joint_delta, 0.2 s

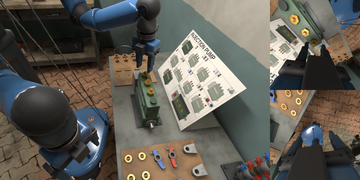R joints 30 -8 121 0 -113 0, 333 -360 181, 0 0 -100, -50 -87 0, 94. L joints -27 19 94 0 -112 -96, 496 -1 219, 3 -2 -100, -83 55 -3, 44. Torso joints 795. Base. Camera 476 -474 590, -2 67 -74, 100 7 3

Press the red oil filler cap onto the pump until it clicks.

L527468540498492562500 B500500500
